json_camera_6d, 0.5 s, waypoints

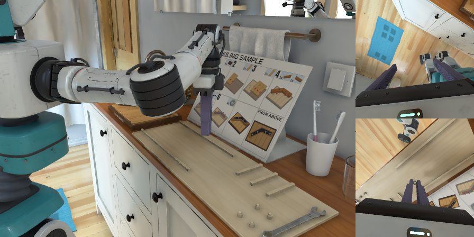R 81 32 865, 2 94 35, 28 -34 89, 12. L -646 -216 1184, 2 93 36, 90 14 -40, 128. Base. Camera 439, -1 -93 -36
{"right": {"position": [0.081, 0.032, 0.865], "rotation": [-0.958, -0.083, 0.273, 0.285, -0.344, 0.895], "gripper": 0.012}, "left": {"position": [-0.646, -0.216, 1.184], "rotation": [0.428, -0.331, 0.841, 0.904, 0.139, -0.405], "gripper": 0.128}, "base": [0.000, 0.000, 0.000]}

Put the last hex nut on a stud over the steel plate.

{"right": {"position": [0.030, -0.012, 0.980], "rotation": [-0.958, 0.113, -0.265, -0.288, -0.345, 0.893], "gripper": 0.010}, "left": {"position": [-0.646, -0.216, 1.184], "rotation": [0.428, -0.331, 0.841, 0.904, 0.139, -0.405], "gripper": 0.128}, "base": [0.000, 0.000, 0.000]}
